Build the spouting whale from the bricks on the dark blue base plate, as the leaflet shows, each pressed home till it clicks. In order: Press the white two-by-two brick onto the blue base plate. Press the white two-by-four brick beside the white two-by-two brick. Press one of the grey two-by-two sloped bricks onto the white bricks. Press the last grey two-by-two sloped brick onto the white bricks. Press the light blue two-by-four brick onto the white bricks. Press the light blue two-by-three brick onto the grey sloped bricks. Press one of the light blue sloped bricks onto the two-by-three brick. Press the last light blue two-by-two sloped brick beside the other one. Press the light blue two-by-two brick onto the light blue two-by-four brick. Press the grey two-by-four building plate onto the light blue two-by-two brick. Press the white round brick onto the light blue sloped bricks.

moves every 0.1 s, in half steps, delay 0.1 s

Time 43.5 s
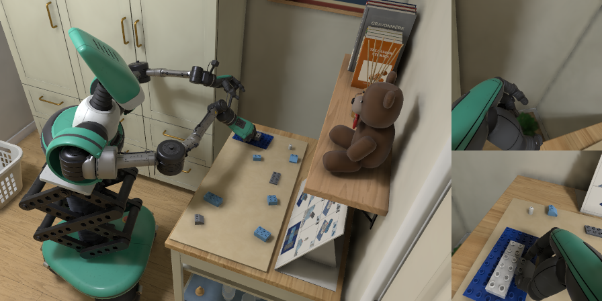C540 R538757573519590540590500457013t515528624i515567625m506545563r490543556l478541551e465716489 L529732621575557467460500408035t515488624i515418626m507456574r490460566l478461559e411730653

R499504502
hold
Rt503540481i508459479
hold
hold
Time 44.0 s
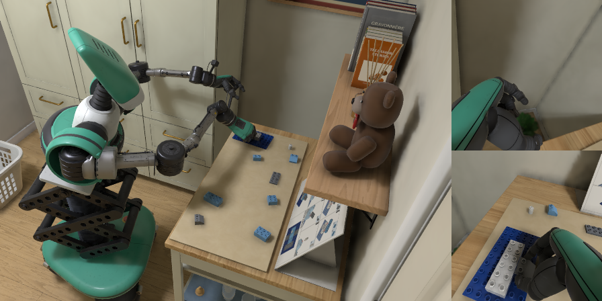C540 R538757573520589540590499457013t515528624i515567625m506545563r490543556l478541551e465716489 L529732621575557467460500408035t515488624i515418626m507456574r490460566l478461559e411730653

R501504503500498500500
hold
R501504503500498500500
R499502502
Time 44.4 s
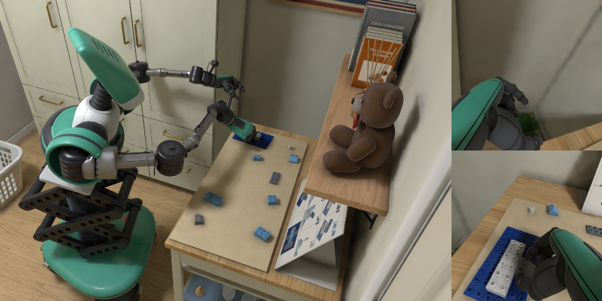C540 R538757573520589540591499458013t515528624i515567625m506545563r490543556l478541551e465716489 L529732621575557467460500408035t515488624i515418626m507456574r490460566l478461559e410730653

hold
R500504500499502502500
R500506500
R500512500500500500500 L500500500
R500516500
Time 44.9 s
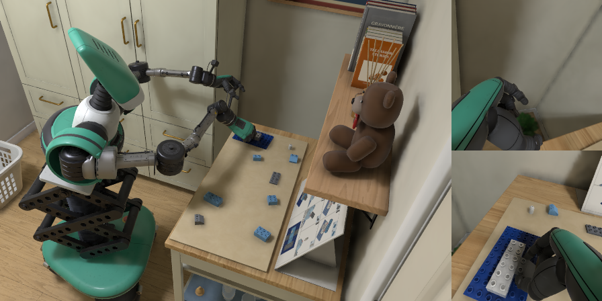C540 R538757573520590540590500457013t515528624i515567625m506545563r490543556l478541551e465716489 L529732621575557467460500408035t515488624i515418626m507456574r490460566l478461559e410730653

R500520500498500499500
R500524500498500499500
R500524500
hold
